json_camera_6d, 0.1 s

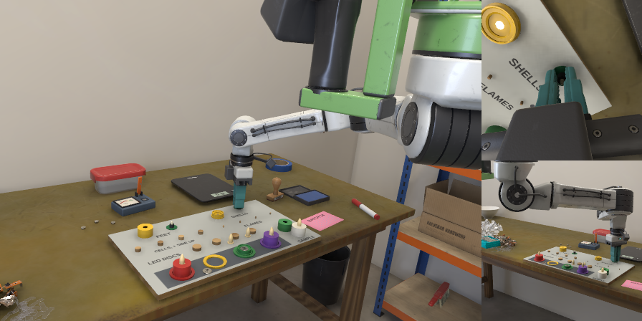R -7 127 1156, -8 95 29, -22 -30 93, 11. Camera 1234, 7 -95 -29
{"arm": {"position": [-0.007, 0.127, 1.156], "rotation": [-0.972, -0.005, -0.237, -0.224, -0.301, 0.927], "gripper": 0.011}}

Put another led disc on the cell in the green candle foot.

{"arm": {"position": [-0.004, 0.118, 1.130], "rotation": [-0.972, -0.006, -0.236, -0.224, -0.300, 0.927], "gripper": 0.009}}
